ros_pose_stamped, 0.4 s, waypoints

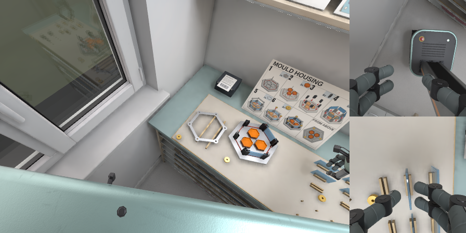R 386 -619 110, 0 0 -100, 84 -54 0, 18, tips 0 -18 145, 12 17 147, -12 17 146. L 131 239 107, 0 0 -100, 0 -100 0, 38, tips 0 28 146, 12 -27 147, -12 -27 147. Base. Camera 117 8 826, 51 8 -86, 15 -99 0
right_pose: {position: {x: 0.3859, y: -0.6186, z: 0.1100}, orientation: {x: 0.877, y: 0.480, z: 0.003, w: 0.000}}
right_gripper: {position: 0.0176}
right_thumb: {thumb_x: 0.0000, thumb_y: -0.0180, thumb_z: 0.1453}
right_index: {index_x: 0.0115, index_y: 0.0167, index_z: 0.1470}
right_middle: {middle_x: -0.0115, middle_y: 0.0167, middle_z: 0.1464}
left_pose: {position: {x: 0.1307, y: 0.2391, z: 0.1070}, orientation: {x: -1.000, y: 0.000, z: 0.000, w: 0.002}}
left_gripper: {position: 0.0383}
left_thumb: {thumb_x: 0.0000, thumb_y: 0.0284, thumb_z: 0.1457}
left_index: {index_x: 0.0115, index_y: -0.0270, index_z: 0.1466}
left_middle: {middle_x: -0.0115, middle_y: -0.0270, middle_z: 0.1466}
base: {forward: 0.0000, left: 0.0000, turn_left: 0.000}

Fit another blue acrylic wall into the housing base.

right_pose: {position: {x: 0.3718, y: -0.6367, z: 0.0818}, orientation: {x: 0.866, y: 0.501, z: 0.000, w: -0.003}}
right_thumb: {thumb_x: 0.0000, thumb_y: -0.0183, thumb_z: 0.1453}
right_middle: {middle_x: -0.0115, middle_y: 0.0170, middle_z: 0.1464}
left_pose: {position: {x: 0.1309, y: 0.2395, z: 0.1068}, orientation: {x: -1.000, y: 0.000, z: -0.001, w: 0.002}}
left_gripper: {position: 0.0377}
left_thumb: {thumb_x: 0.0000, thumb_y: 0.0282, thumb_z: 0.1456}
left_index: {index_x: 0.0115, index_y: -0.0274, index_z: 0.1469}
left_middle: {middle_x: -0.0115, middle_y: -0.0274, middle_z: 0.1469}
base: {forward: 0.0002, left: 0.0000, turn_left: 0.000}
